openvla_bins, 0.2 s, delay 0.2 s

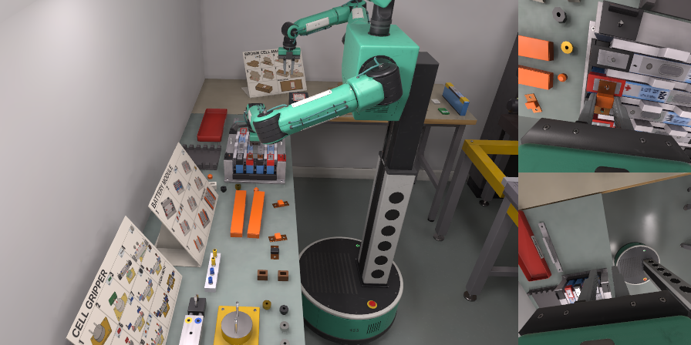R 152 -525 2091, 0 84 55, 100 2 -3, 26. L -17 -86 1826, -1 83 55, 3 -55 83, 30. Base. Camera 1056, 1 -84 -55

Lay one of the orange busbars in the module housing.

128 128 128 128 128 128 60 128 128 128 128 128 128 102 128 128 128
